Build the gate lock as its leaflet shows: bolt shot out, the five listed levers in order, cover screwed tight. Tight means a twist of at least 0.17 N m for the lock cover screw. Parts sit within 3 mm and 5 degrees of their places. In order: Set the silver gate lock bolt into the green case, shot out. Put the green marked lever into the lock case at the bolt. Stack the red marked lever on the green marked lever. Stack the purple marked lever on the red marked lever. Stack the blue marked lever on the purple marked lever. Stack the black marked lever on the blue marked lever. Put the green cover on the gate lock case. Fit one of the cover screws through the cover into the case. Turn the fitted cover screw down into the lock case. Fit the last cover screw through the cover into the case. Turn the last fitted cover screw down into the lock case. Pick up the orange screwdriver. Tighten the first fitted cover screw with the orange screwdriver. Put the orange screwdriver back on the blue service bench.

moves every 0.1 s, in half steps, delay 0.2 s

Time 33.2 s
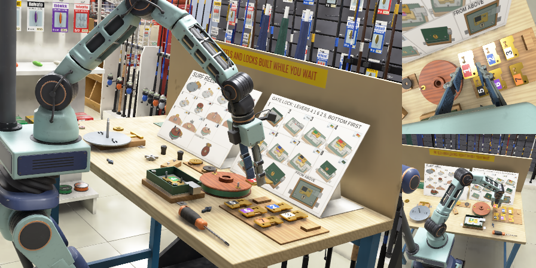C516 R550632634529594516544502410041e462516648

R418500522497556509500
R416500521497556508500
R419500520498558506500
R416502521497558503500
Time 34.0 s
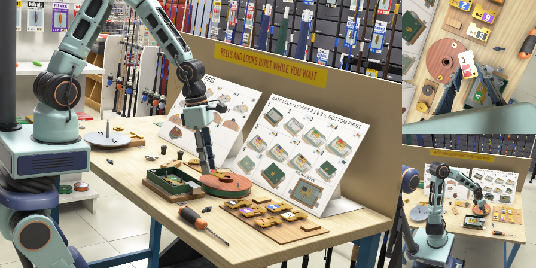C516 R514632643525596489461499408041e435505671

R418500522494556494500
R425504520494552492500
R442508515494542492500
R461512509496530494500
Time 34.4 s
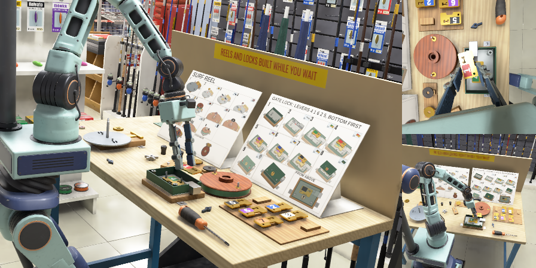C516 R497633647523594476428499431041e421507686

R482512504498514499500
R494510500500504500500
hold
R499502502500500500500
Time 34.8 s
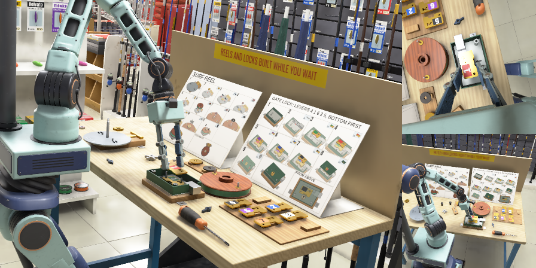C516 R492635648521593471419500441041e417511693

hold
hold
R501500498
R501504498
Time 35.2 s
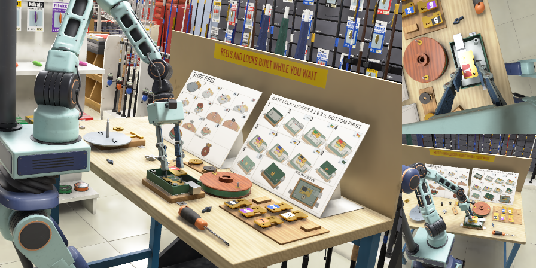C516 R492635649521593471419500442041e417511694

R501510498
R501510498499500502500
R501508498
R500508500
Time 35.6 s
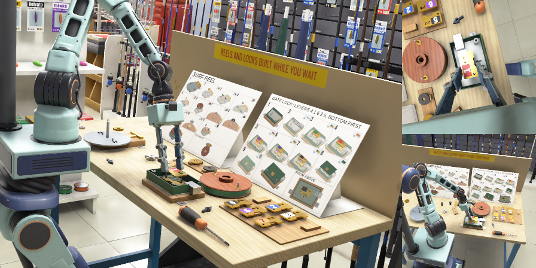C516 R492637648521593470419499441041e419511694

R500508500
R500508500
R500510500
R500510500
